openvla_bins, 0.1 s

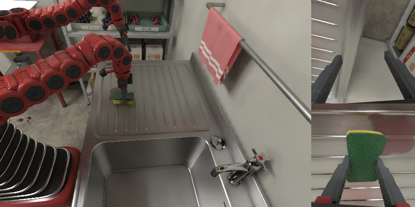R -151 -35 830, -7 64 77, -4 -77 64, 45. L -176 -352 1031, 15 61 78, -45 -66 60, 80. Camera 915, 8 -67 -74

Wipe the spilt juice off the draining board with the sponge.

127 129 129 128 127 129 137 128 128 128 128 128 128 254
